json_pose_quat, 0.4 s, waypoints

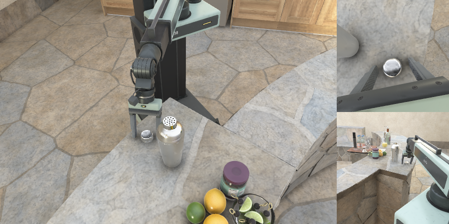R 615 -449 19, 27 -21 -94, -62 -78 0, 79. Camera 1205 -631 762, -63 30 -72, 47 88 -5
{"arm": {"position": [0.615, -0.449, 0.019], "rotation": [0.056, 0.930, -0.323, 0.164], "gripper": 0.079}}

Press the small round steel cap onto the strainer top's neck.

{"arm": {"position": [0.615, -0.449, 0.018], "gripper": 0.042}}
